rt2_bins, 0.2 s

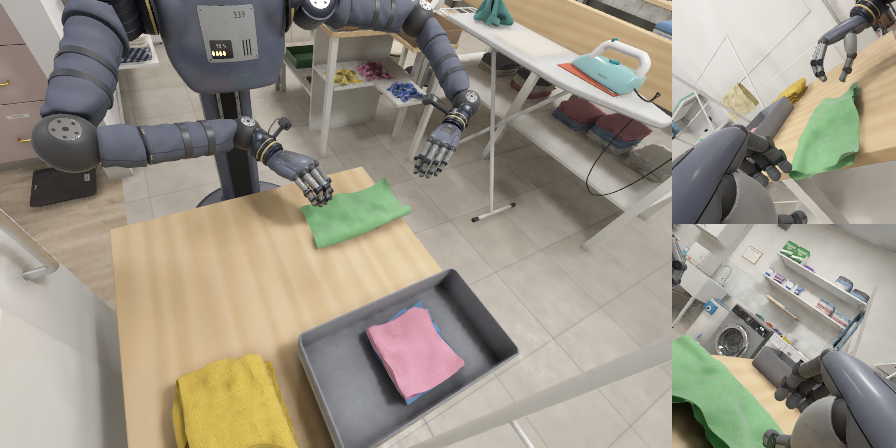R 491 82 870, 55 32 -77, 66 39 64, 30, tips 15 24 124, 21 69 125, 4 69 125, -13 70 121, -28 72 109. L 483 388 863, 25 -42 -87, -45 75 -49, 40, tips 15 -19 125, 21 -74 126, 4 -74 126, -13 -75 122, -28 -77 109. Base. Camera 926 -158 1389, -52 36 -77, 44 89 12

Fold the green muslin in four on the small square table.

0 128 128 125 128 128 128 174 128 128 128 128 128 128 128 128 128 128 128 128 128 128 128 134 125 120 115 107 119 149 128 128 128 128 128 128 128 128 128 128 128 128 128 128 128 128 128 128
